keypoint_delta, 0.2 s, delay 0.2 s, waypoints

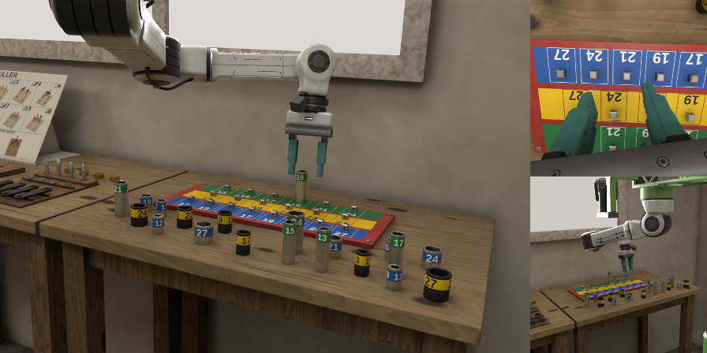R 96 243 1072, -4 99 -17, -97 -1 22, 49. Base. Camera 356, 1 24 97, 100 -4 0

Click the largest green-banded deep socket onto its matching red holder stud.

R501508419492496477493496480 B500500500
